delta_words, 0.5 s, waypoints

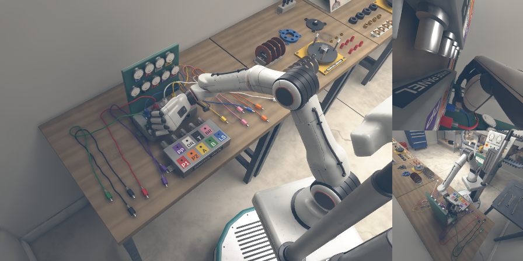R -150 995 727, -88 45 14, -17 -3 -98, 0, tips 20 51 154, 26 81 158, 9 64 89, -14 61 79, -32 59 72. Base. Camera 1059, 4 82 57, 100 -5 0

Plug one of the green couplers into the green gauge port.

R right 24 up 11 near 8 tipright 1 open 4t500498500i500503500m500500500r500500499l501501499 B500500500
